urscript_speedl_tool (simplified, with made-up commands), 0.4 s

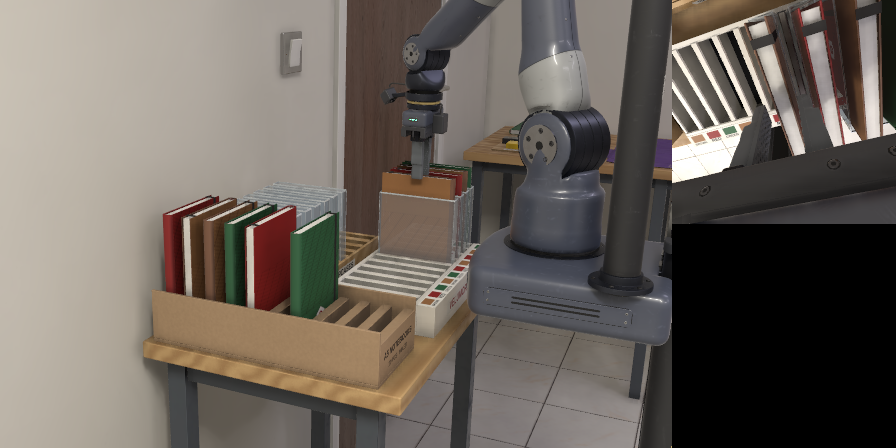R 168 340 1564, 0 100 0, 41 0 91, 28. Base. Camera 564, 0 28 96, 100 -2 0

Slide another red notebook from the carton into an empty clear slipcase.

speedl(in_tool([0.041, -0.141, -0.078, -0.01, 0.01, -0.58]), a=5)
rq_move(189)
set_base([0.000, 0.000, 0.000])
